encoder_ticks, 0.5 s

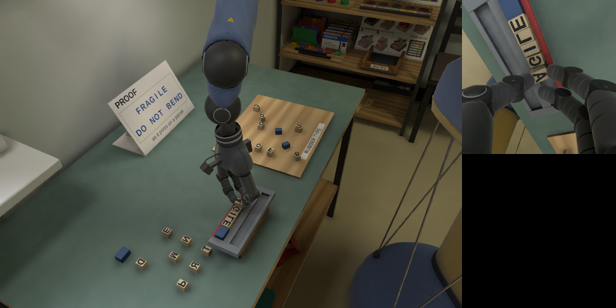R joints 103 24 -117 105 -62 13 -126, 699 -31 93, -11 9 -99, 43 -89 -13, 9, tips 0 -17 176, 15 19 178, -15 9 175. Torso joints 666. Camera 783 595 797, -7 -75 -66, -99 14 -4
3223,2319,720,3243,1338,2200,617,9,0,-17,176,15,19,178,-15,9,175,666

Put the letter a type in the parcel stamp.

3221,2306,712,3251,1334,2162,632,0,0,-9,172,15,6,174,-15,9,175,666
